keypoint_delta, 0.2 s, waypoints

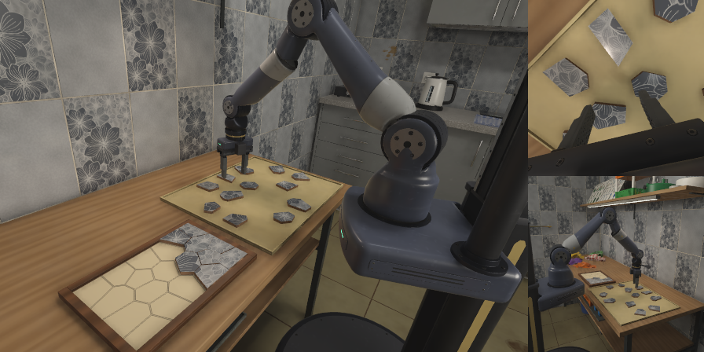R -68 407 919, 1 100 0, 82 0 57, 66. Base. Camera 479, 3 41 91, 100 -8 0

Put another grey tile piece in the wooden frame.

R510501555505499491490500510
